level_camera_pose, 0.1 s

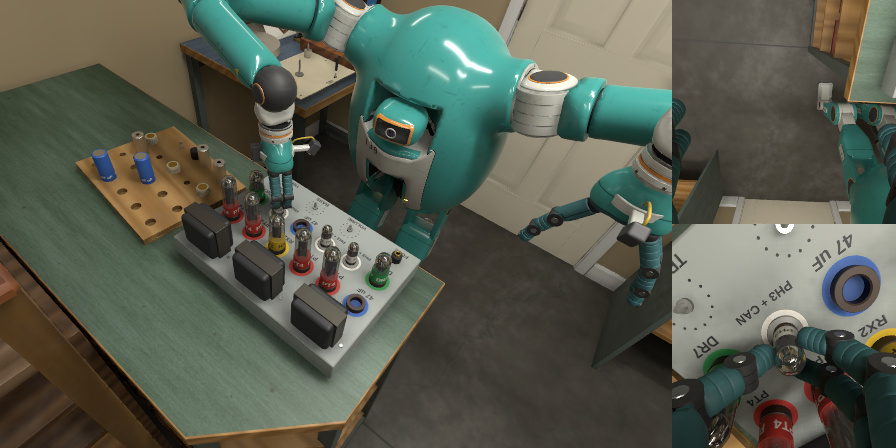R -61 552 578, 2 100 -5, 33 -5 -94, 12, tips 0 -14 145, 12 17 147, -12 12 146. L 376 377 319, 0 100 0, -79 0 61, 126, tips 0 75 145, 12 -74 147, -12 -74 147. Base. Camera 650, 8 73 68, 99 -11 0
R485638395502600495533495406012t500500500i500500500m500500500 L594594330500600500421500561126t500500500i500500500m500500500 B500500500

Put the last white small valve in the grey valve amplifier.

R485636395502600495533495406024t500492500i500507500m500510500
